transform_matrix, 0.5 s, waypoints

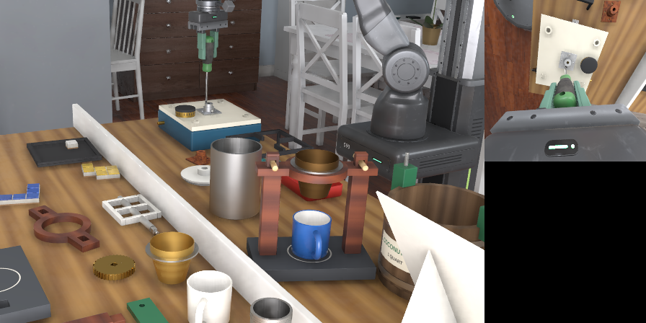R 439 -399 1015, 0 0 -100, 96 29 0, 33. Base. Camera 1314 1323 1403, -47 -81 -34, -87 49 4
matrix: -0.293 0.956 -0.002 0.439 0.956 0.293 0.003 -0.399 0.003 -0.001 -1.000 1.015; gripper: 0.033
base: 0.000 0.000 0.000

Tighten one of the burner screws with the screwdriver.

matrix: -0.994 0.109 -0.006 0.442 0.109 0.994 0.002 -0.401 0.006 0.001 -1.000 1.015; gripper: 0.000
